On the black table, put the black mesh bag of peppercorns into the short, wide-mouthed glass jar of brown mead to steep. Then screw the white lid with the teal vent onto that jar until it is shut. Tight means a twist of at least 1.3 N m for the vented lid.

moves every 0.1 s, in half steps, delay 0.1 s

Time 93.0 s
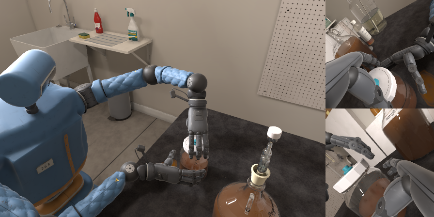C534 R516662395572518567568498427096t518475616i532627608m506622615r481619614e405664334 L521643400499600500499500600096t518519619i529390621m506387621r481388618e481613485

Ri500501499r499506495 L497498496500470500500
L497498496500468500500
L496498498500466500500e496490507
Ri500498502 L498498499500466500500
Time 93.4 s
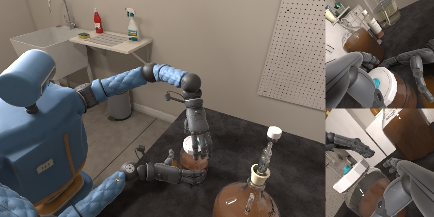C534 R516662395572518567568498427096t517466608i532630606m506629610r480628606e405664334 L521642400499600500475500597096t517521617i530385619m506384619r481384616e480612489

L499496497500466500500
L497496496500466500500
L497496496501466498500e496484498
L499498497500468500500
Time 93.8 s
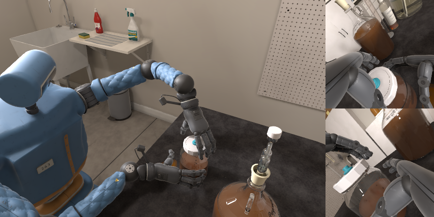C534 R516662395572518567568498427096t517465608i532628608m506629610r480628606e405665334 L521643399499600500450499587096t517521617i530385619m506384619r481384616e479609490

R497498501 L497496496500470500500
L498500499500472500500
L498498499500478500500
L496496498500486500500
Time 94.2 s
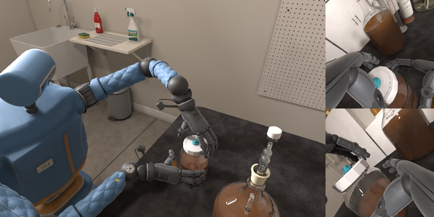C534 R516662395572518567568498427096t517465608i532628608m506629610r480628606e405664334 L521643399499600500432500574096t517521617i530385619m506384619r481384616e478606490

L496496498501494498500
hold
hold
R504496509502496501500e509490504 L499498497t499498502i500504502m500503502r500502502
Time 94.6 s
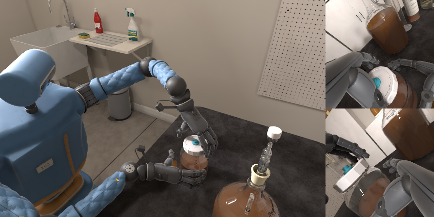C534 R516662396572518567568498427096t517465608i532628608m506629610r480628606e405664334 L521642399499600500429500571096t517521617i530385619m506384619r481384616e478605490

R513496520504492502500e517480511 L500496496t499496503i499506503m500505503r500504503e501494489
R516498521503494504500e518478518 L501496494t500496503m500505503r500505503
R516496517504498502500e516480521 L498492495t500499500i500504503m500505503r501506503
R513494515 L497496496t500496502m500504502
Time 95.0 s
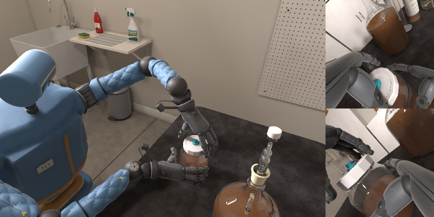C534 R520662399569517570571500430096t517465608i532628608m506629610r480628606e408661336 L522642398499600500429500571096t517518619i529391621m506389622r482388619e478604489

R511496510502498501500 Lt500495501i500506503m500505502
R504496504 Lt500498501i500501501m500501501
Lt500496501i500503501m500502500
Lt500489503i500506502m500503501
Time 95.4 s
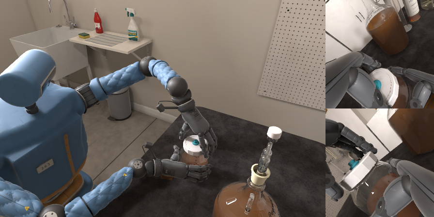C534 R522662401568517571572502430096t517465608i532628608m506629610r480628606e409659339 L522642398499600500429500571096t517514621i529395624m506392624r482392620e478604488

Rt500504503i499495504m500494504r501495504 Lt500498501i500504501m500505500r500504501
Lt500496502i499507500m500510500r501510501
Rt500504504i499495504m500495504r501495504 Lt500494501i499508500m500511500r501511501
Rt499504505i500501499m500496504r500496504 Lt500490501i500497499m500512500r501512500
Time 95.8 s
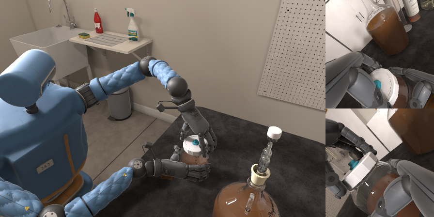C534 R522662401568517571572502430096t517468610i531624611m506625613r480625609e409659339 L522642398499600500429500571094t517510623i528401626m506398625r482396621e478604488

Rt499505504m500496503r500496504 Lt500489500i501494499m500501500r501507500
Rt500504503m500495504r501495504 Lt500487502i500504500m500504500
Rt500504502m500495504r501494504 Lt500473503i499517502m500508500
Rt500503501m500495503r501494504 Lt501464501i498522501m500513500
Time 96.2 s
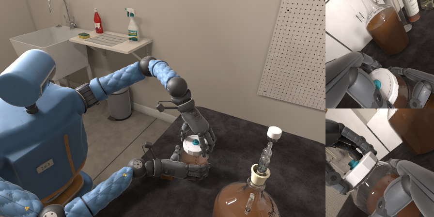C534 R522662401568517571572502430096t517473615i531625610m506619617r481619614e409659339 L522642398499600500429500571083t517503624i528404625m506402624r483407621e478604489

Rm500494504r500499500 Li499517501m500514500r500501500
Rm500499500 Lt502464499i499517501m500516500r500506500
R496498503500500500500
Rt500503501 Lr500506500
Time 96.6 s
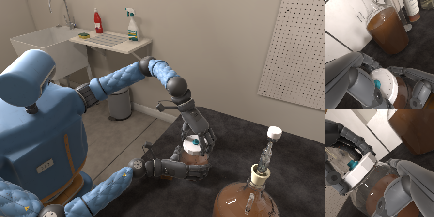C534 R522662401569517571572501430096t517477617i531625610m506616620r481618615e409659339 L522642398499600500429499571081t516502624i528407626m506402624r483407621e478604489

Rt500505502 Lr500506500
hold
hold
hold
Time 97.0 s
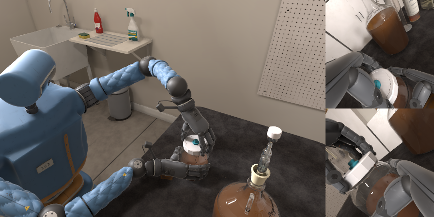C534 R522662401569517571572501430096t517480618i531625610m506617619r481618614e409659339 L522642398499600500429499571081t516502624i528407626m506403625r483408621e478604488

Rt500501501
hold
Rt500497499i500501500
Rt500503501i500497502m500497501
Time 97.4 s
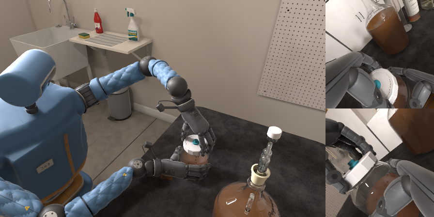C534 R522662401569517571572501430096t517482619i531625610m506617619r481618614e409659339 L522642398499600500429499571081t516502624i528407626m506403625r483408621e478604488

Rt500515504i500491505m500493502r500498501
Rt500529506i499486507m500490503r500496502
Rt500529505i500487506m500490502r500496502
Rt500525502i500488505m500486503r500495502 Lt504464499r500506500
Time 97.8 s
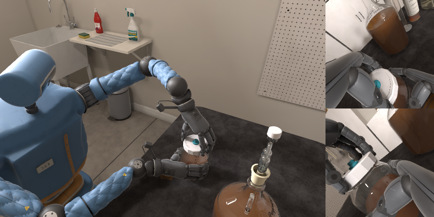C534 R522662401569517571572501430096t517493622i530617615m506615620r481617615e409659339 L522642398499600500429499571081t516502624i528407626m506403625r483408621e478604488

R498498499t501522502i500488505m500485503
R498502499i500489504r500494502
R496504500i500490504r500495502
Rt500523502i500491503m500487502 Li499516500m500514499r500504500
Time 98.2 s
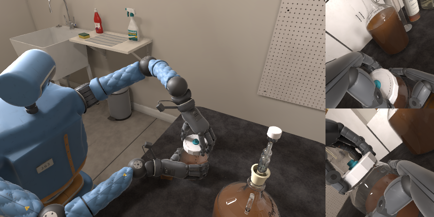C534 R522662401569517571572501430096t517493622i530616616m506614621r481615615e409659339 L522642398499600500429499571081t517502624i528407626m506403625r483409621e478604488

Ri500491503r500497501
Rt499524503i500491504m500487503
Ri500491504 Li499514501r500503500
Rt499525502i500491504 L497500496499504497500
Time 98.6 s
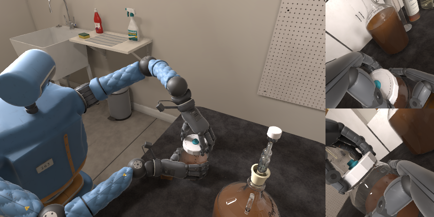C534 R522662402568517571572501430096t518493622i530615616m506613621r481615616e409659339 L522642398499600500429499571081t517503624i528408626m506404624r483409621e478604488

Ri500490504m500486503 L496504496499514497500
Ri501490504 L496508496498522499500
Ri501490504r500496502 L494510495500526500500
Rt499525502i501489504m500485503r500496502 L492512494500528500500t498463499i499516501r500501500
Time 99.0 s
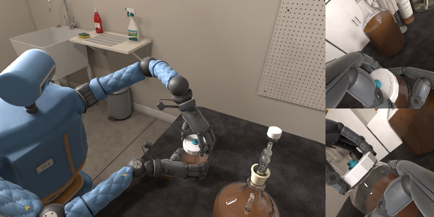C534 R522662401569517570571500430096t518494622i530616616m506614621r481615615e409660340 L522642399500600500436500577081t521502624i528407626m506403624r483410621e478605489

Ri501489504r500496502 L492514494500530500500
Rt500526502i501489504m500484503r500495502 L493512496500528500500t495464498i500514500
Ri501489504r500495502 L496514496500528500500t494464498i500512500m500512500r500503501
Ri501490504r500495502 L497514496500524500500t493464498i500511500
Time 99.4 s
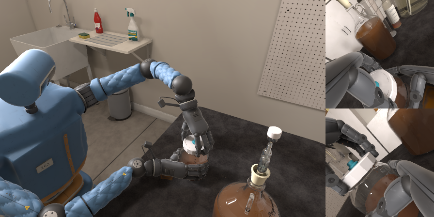C534 R522662401570517569570500429096t517494623i530615616m506614621r481616616e409660340 L521643398500600500449500586077t522501624i527411626m506405624r483409621e479608489

Ri501490504r500495502 L497512496500516500500t491465498i500511500r500505501
Ri501489505r500495502 Lt490465498i500511500r500506500
R497502501i501489505r500495502 Lt489465498i501511500
Ri501489505r500494502 Li501510500
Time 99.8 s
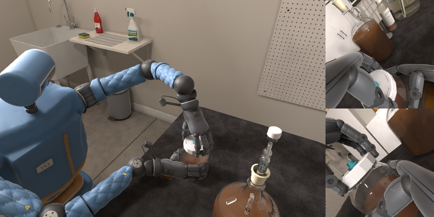C534 R522662401571517569570500428096t517494623i530616616m506614621r481615616e409660340 L521643398500600500456500590076t523501624i527411626m506405624r483409621e479609489

Ri501489504r500495502 Lt488465498i501510500
Rt499526502i501489504m500483504r500495502 Li501510501
Ri501489504r499495502 Lt488465498i501510501r501507500
Ri501490504r499495502 Lt488465498i501510501
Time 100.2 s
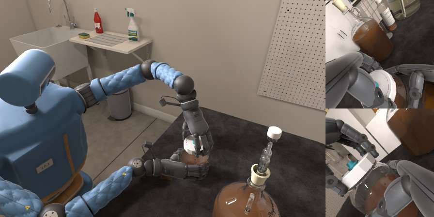C534 R522662401571517568569500428096t517494623i530615616m506613621r481615616e409660340 L521643398500600500455500590076t521501624i527411626m506405624r483409621e479609489

Ri501490504r499495502 Lt488465498i501510500m501512500
Ri501490504m500483503r499494502 Lt488465497i501510500m501512500
Ri501490504r499494502 Lt488465497i501509500m501512500
Ri501490504r499494502 Li502509500m501512500
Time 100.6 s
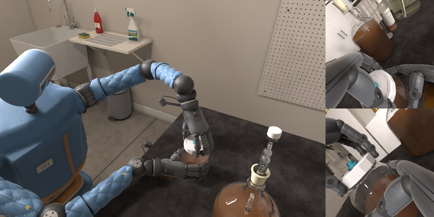C534 R522662401571517568569500428096t517495623i530615616m506614621r481615616e409660341 L521643398500600500455500589076t519501624i527412626m506405624r483408621e479609489

Ri502490504r499495502 Lt488465497i502509500m501512500
Ri502490504r499495502 Li502509500m501512500
Ri502490504r499494502 Li502508501m501512500
Ri502490504m500482503r499494502 Li502508501m501512500
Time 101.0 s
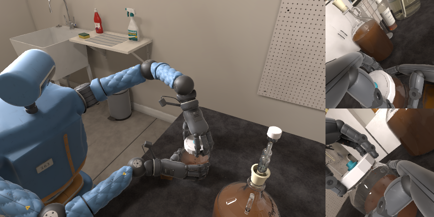C534 R522662401571517568569500428096t517495623i530615616m506614621r481615616e409660341 L521643398500600500455500589076t516501624i527412626m506405624r483408621e479609489

Ri502490504r499494502 Lt491464498i502508500m501512500
Ri502490504r499495502 Li502508500m501512500
Ri502490504r499495502 L497512496500510500500i502507500m501512500
Ri502490504r499495502 L496514496500520500500i502507500m501512500
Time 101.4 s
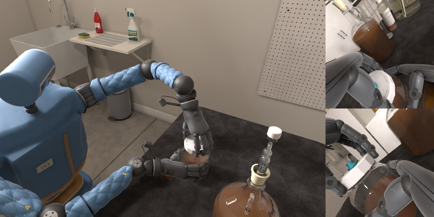C534 R522662401571517568569500428096t517495623i530615616m506614621r481615616e409660341 L521643398500600500455500589076t516502624i527412626m506405624r483408621e479609489

Ri502490504r499494502 L496514496500530500500i502507500m501512500
Ri502491503r499494502 L494516495500536500500i502507500m501512500
Ri502491503r499495502 L490516493500536500500t493464498i502507500
Ri502491503r499495502 L490516493499528502500t503463499i499511500m500510500r500506500
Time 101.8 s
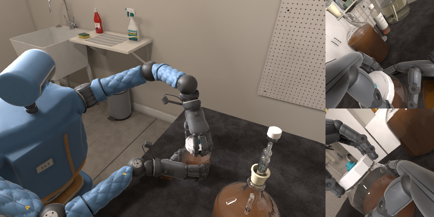C534 R522662401571517568569500427096t517496623i530614617m506614621r481614616e409660340 L521643399501600500469500595076t515502624i527414626m506405625r483407621e480610489

Ri502491504m500481504r499495502
Ri502491504r499495502
Ri502491504r499494502 Lt500463499
Ri502491504r499494502
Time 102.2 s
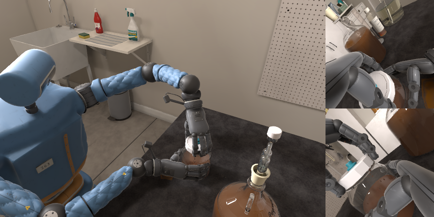C534 R522662401571517568569500428096t517496623i530615616m506614621r481614616e409660340 L521643398500600500474500597075t520501624i527414626m506406625r483408621e480611488

Ri503491503r499494502
Ri503491503r498494502
Ri503491503r498494502 Lr500505501
Rt501524501i503492503r498494502
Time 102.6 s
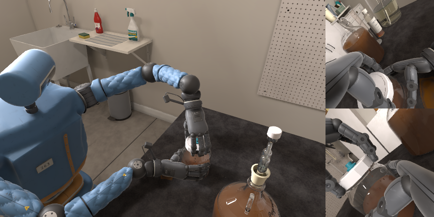C534 R522662401570517570571500429096t516496623i530615617m506614622r481614616e409660340 L520643399500600501477499597071t519501624i527418626m506408625r483408621e480611487

Ri503492503r498494502
Ri503492503r498494502
Ri503492503r498494502
Ri503492503r498494502 L497514492498504499500
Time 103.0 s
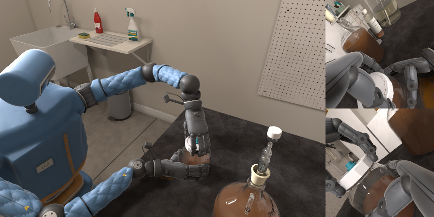C534 R522662401569517570571500430096t517496623i530615617m506614622r481614616e409660339 L520643399500600501477499597071t519500624i527418626m506408625r483408621e480611487

Ri503492503r498494502
Ri503492503r498494502
Ri503492503r498494502
Ri503493503r498494503
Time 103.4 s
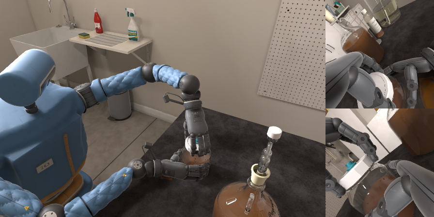C534 R522662401569517570571500430096t517496623i530615617m506614622r481614616e409660339 L520643399500600501477499597071t520500624i527418626m506408625r483408621e480611487

Rt500525501i503493503r498494503
Rt500528502i502487506m500474503r498493503
Rt500532503i502484507r498492503
Ri502485507r498492503
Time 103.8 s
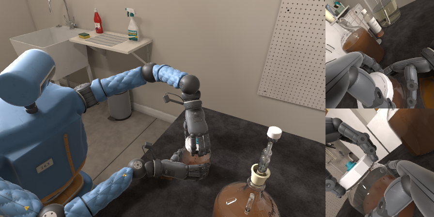C534 R522662401569517570571500430096t517496623i530615617m506613622r481614617e409660339 L520643399500600501477499597070t520500624i527419626m506408625r483408621e480611487

Rt501534502i503486505r498493503
Ri503487505r498493502
R498498499500500500500i503487505r498492503
Ri503487505r498492503
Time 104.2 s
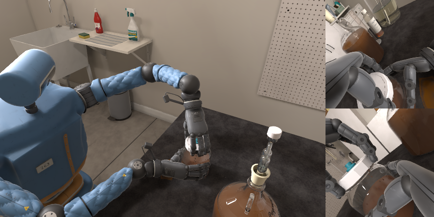C534 R522662400569517570571500430096t517494624i530614618m506612622r481613618e409660339 L520643399500600501477499597070t520500624i527419626m506408625r483408621e480611487

Ri503487505r497492503
Ri503487505r497491503
R498498499500500500500i503487505m499475503r497491503
Rt502535502i503487505m499475503r497491503
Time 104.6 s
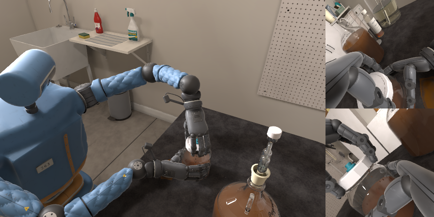C534 R522662400570517570571500429096t516494624i530615618m506612622r481613618e409660339 L520643398500600501478499597070t520500625i527419626m506408625r483408621e480611487

Ri503487505r497491503
Ri503488504r497491503 Lt500466498
Ri503488504r497491503
Rt501520503i502493503m500487502r498495502 Lt500481501i500503500m500505500r500503500
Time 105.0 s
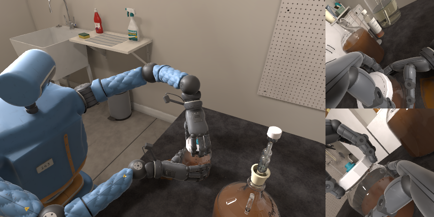C534 R523662399570517569570499429096t517494624i530614619m506612623r481612619e409660339 L520643398501600500478500597070t519499625i527418626m506407625r483407621e480611487

Rt500502500i500500501m500499500r500499500 L496512498t500498500i500501500m500501500r500501500
Rt500499500i500501500m500501500r500501499 L498510499t500501500i500499500m500499500r500499500
Rt500499499i500501499m500501499r500501499 L502506501t500501500i500498500m500498500r500498500
Rt500498499i500501499m500502499r500502499 L506498505t499501501i500497500m500497500r500497500
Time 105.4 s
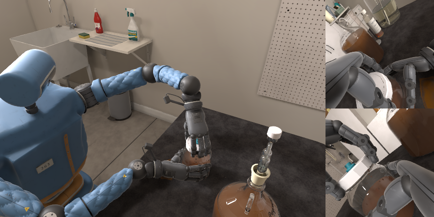C534 R522662400570517569571499429096t517491623i530617618m506614623r481613618e409660339 L520644398500600501478499598073t520502624i527418626m506407625r483407621e480612487

Rt500497498i500502498m500502498r500503498 L509494509t499501501i500497501m500496500r500497500
R496496500t500486495i501507494m500507494r499507495 L511492510t497507499i501489501m500490500r499491500
Rt500482492i501511491m500513489r499507494 L511490510t496515494i502478496m500486498r499489499
Rt500483490i501508493m500511490r499508494 L508492506500492500500t496524489i503468489m500483495r498483495
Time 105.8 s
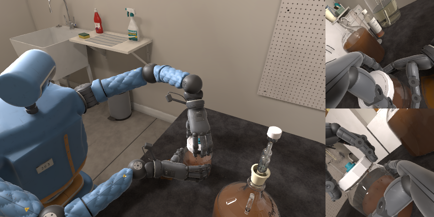C534 R522662400570517570571500429096t517484620i531621614m506619618r481618614e409660339 L522643400500600500479500598087t519507624i528409627m506399625r483400621e480612487

Ri500503497m500505495 L502494501499472502500t498517492m500488495r499487495
Rt500492494i500498502m500499500 L499496497499452502500t500505497i501489495
Ri500497503m500498502 L499496497500434500500t500497501i500500499
R498498499 L500498496501422498500i500503501e490468493
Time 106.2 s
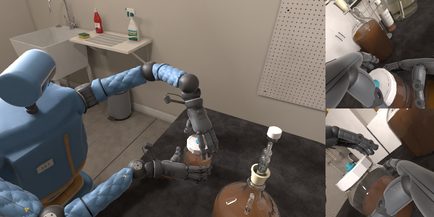C534 R522662400570517570571500429096t517473615i531626609m506626611r480624610e409660339 L524642400499600500459500591096t516526615i530382617m506385620r481385617e480610489

Rt500498498 L501498494500414500500t500498500
L501496494500412500500i500501500
L503498495500408500500e496464445
L504498497500406500500
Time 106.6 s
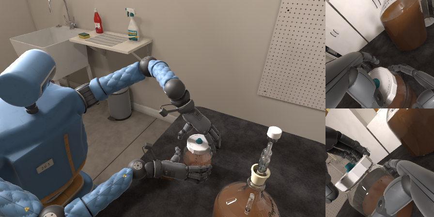C534 R522662400570517570571500429096t517469611i531624612m506625613r480625610e409660339 L525642399499600500414499550096t517522617i530385618m506385620r481385616e478603486

L504496500500406500500
L503498499500406500500e494478410
L503498499500406500500
L502496501500408500500
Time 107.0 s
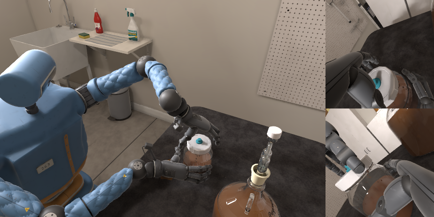C534 R522662400570517570571500429096t517469610i531624612m506625613r480625610e409660339 L526642399500600499404500473096t517522617i530385618m506385620r481385616e477596471

L501498503502426501500
L499500502502448501500
L497498501500472500500
hold
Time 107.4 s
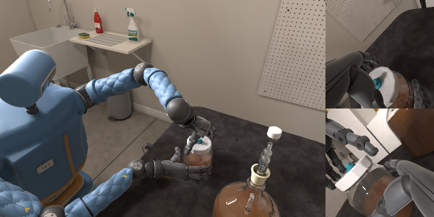C534 R522662400570517570571500429096t517469610i531624612m506625613r480625610e409660339 L527643400499600500429499430096t517522617i530385618m506385620r481385616e475597455

hold
hold
R501498507502498501500 Lt500495503i500503502m500505503r501505503
R504500515503498504500 L498496499
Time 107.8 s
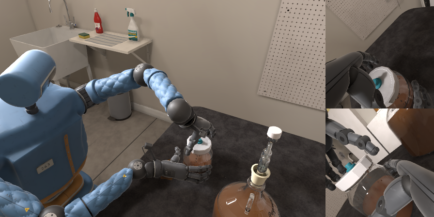C534 R522662400570517570571500429096t517469610i531624612m506625613r480625610e409660339 L527642400500600499430499429096t517522617i530385618m506385620r481385616e475597453

R507496517 L500496500t500496502i500504502m500505503r501505503
R508494511 L500494500t501500500i500504503m500504502r500504502
R506494505 Lt500497502
R504494504 Lm500501500
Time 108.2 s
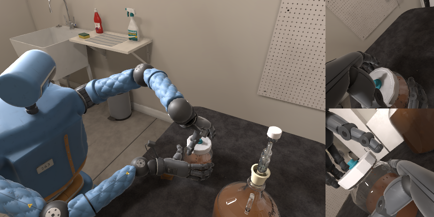C534 R525662403569517570571502430096t517469610i531624612m506625613r480625610e411659342 L528642399499600499429499429096t517518619i530389621m506391623r482391620e475597453

Lt500493502i500504501m500502501
Ri500499500 Lt500498501i500502501m500500501
hold
Rt500503504i500499501m500495504r501494504 Lm500499500
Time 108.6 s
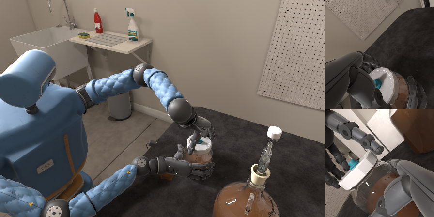C534 R525662403569517570571502430096t517469610i531624611m506625613r480625610e411659344 L528642399500600500429499429096t517513622i529392623m506392624r482392620e475597453

Rt500505505i500501500
Rm500495504r501495504
Rt500503502m500494504r500495503
Ri500499500m500494504r500495503
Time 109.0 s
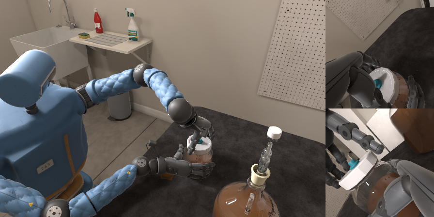C534 R525662403569517570571502430096t517473615i531626611m506620617r481619614e411659343 L528642399500600499429499429096t517514621i529393623m506391624r482392620e475597453

Rm500494503r501495503
Rt500501501m500499500r500501500
Rm500501499r500502499
Rt500501500
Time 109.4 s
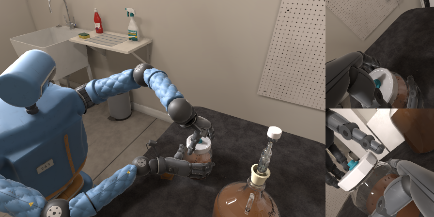C534 R525662403569517571571502430096t517475616i531624611m506616619r481617615e411659344 L528642400500600499429499429096t517514621i529393623m506391624r482392620e475597453

Rt500499499i500498501m500497501r500499501
Rt499508504i500494504m500494502r500497501
Rt499520508i500488506m500490503r500495502
Rt500529509i499485506m500489502r500494502
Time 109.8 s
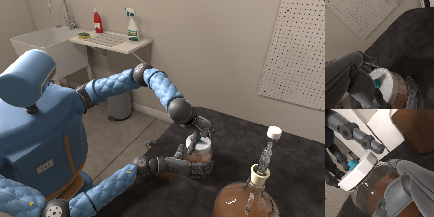C534 R525662403569517570571502430096t517479618i531621613m506615620r481616616e411658344 L528642400500600499430499429096t517514621i529393623m506391624r482392620e475597453

Rt500525506i500488504m500490502r500496501
R497498501t501530504i499482508m500481506r500497501
Rt501529503i499483508m500480506r500496501
R497500501i499483508
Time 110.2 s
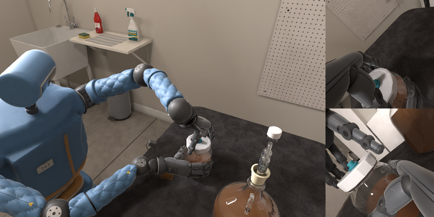C534 R525662403569517570571502430096t517491622i530615616m506612622r481613616e411659343 L528642399500600499429499429096t517514621i529393623m506391624r482392620e475597453

R496504503t500524502i499483506m500482503r500497501
R496504503500498500500
hold
Rt500525503i500485505m500485502
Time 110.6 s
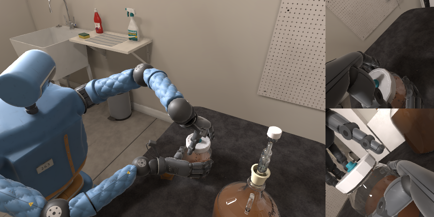C534 R525662403569517571572501430096t517491621i530612618m506609624r482611617e411659344 L528642399500600499429499429096t517514621i529393623m506391624r482392620e475597453

Rt500526503i500486505
Ri500486504
R496504498i500486505r499498501
Ri500486505r499498501
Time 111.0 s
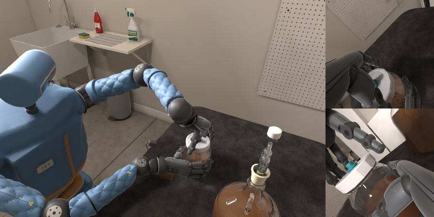C534 R525662404568517571572501431096t517491621i530612618m506609624r482611617e411659344 L528642400500600499430499429096t517514621i529393623m506391624r482392620e475597453

Ri500487505r499498501
Rt499526503i500486505r499498501
Ri500485505r499497501
Ri500485505r500496502
